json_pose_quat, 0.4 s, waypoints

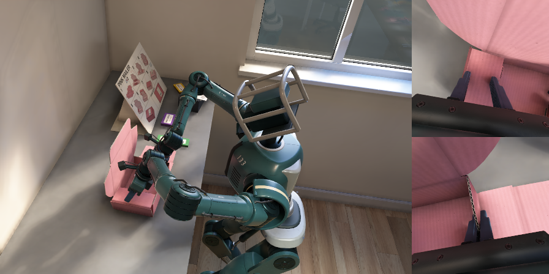R 491 -114 868, 54 -5 -84, -10 -100 0, 3. L 507 105 938, 42 1 -91, -8 -100 -5, 39. Base. Camera 245 1042 2031, 1 -77 -64, -99 -8 9
{"right": {"position": [0.491, -0.114, 0.868], "rotation": [0.013, 0.958, -0.047, 0.281], "gripper": 0.003}, "left": {"position": [0.507, 0.105, 0.938], "rotation": [0.016, -0.976, 0.042, -0.214], "gripper": 0.039}, "base": [0.000, 0.000, 0.000]}

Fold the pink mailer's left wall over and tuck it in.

{"right": {"position": [0.492, -0.114, 0.859], "rotation": [0.012, 0.959, -0.047, 0.278], "gripper": 0.000}, "left": {"position": [0.509, 0.110, 0.938], "rotation": [0.001, -0.978, 0.044, -0.205], "gripper": 0.028}}
